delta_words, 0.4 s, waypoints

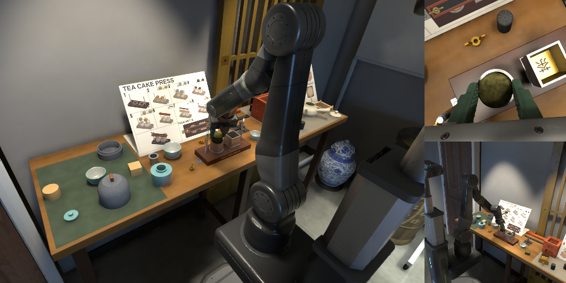R 66 565 883, -11 92 37, 96 0 29, 44. Base. Camera 1472, 4 56 83, 100 -7 0

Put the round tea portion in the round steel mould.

R down 15 tipaway 0 close 10 B500500500
